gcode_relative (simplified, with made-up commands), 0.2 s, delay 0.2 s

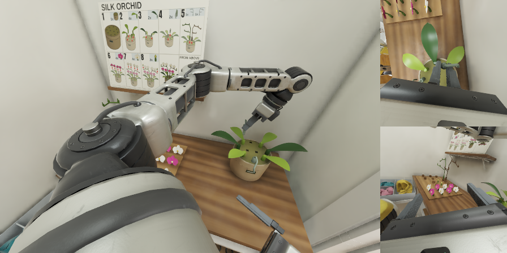R 201 125 179, -24 97 2, 89 21 41, 110. L 481 327 219, -26 32 -91, 90 42 -11, 14. Base. Head 61 36. Camera 83 76 517, 39 71 -59, 87 -49 0

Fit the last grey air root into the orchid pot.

T2 G91 G1 X18.0 Y-7.8 Z-22.5 A2.9 B-0.8 C2.5 S0.0
